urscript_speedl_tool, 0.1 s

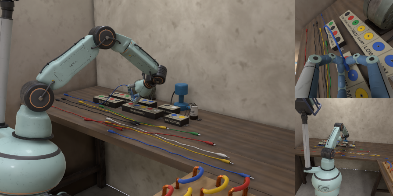R -84 485 1795, -56 60 57, 72 69 -2, 6, tips 0 -11 131, 9 8 132, -10 -2 130. Base. Camera 560, 0 26 96, 100 1 0

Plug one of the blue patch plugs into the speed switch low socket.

speedl(in_tool([-0.009, 0.013, 0.010, -0.01, 0.02, -0.43]), a=5)
rq_move(255)
set_thumb([0.000, 0.000, 0.000])
set_index([0.000, 0.000, 0.000])
set_middle([0.000, 0.000, 0.000])
set_base([0.000, 0.000, 0.00])
